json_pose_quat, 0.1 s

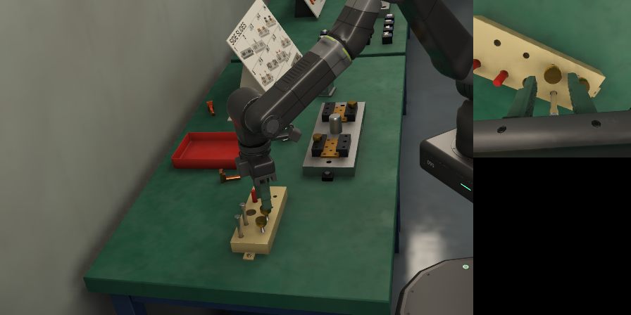R 653 -34 87, 0 0 -100, 14 99 0, 38. Base. Camera 1015 976 830, -26 -82 -51, -91 38 -15
{"arm": {"position": [0.653, -0.034, 0.087], "rotation": [0.000, 0.068, 0.998, -0.002], "gripper": 0.038}, "base": [0.000, 0.000, 0.000]}

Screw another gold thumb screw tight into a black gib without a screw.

{"arm": {"position": [0.653, -0.033, 0.080]}}
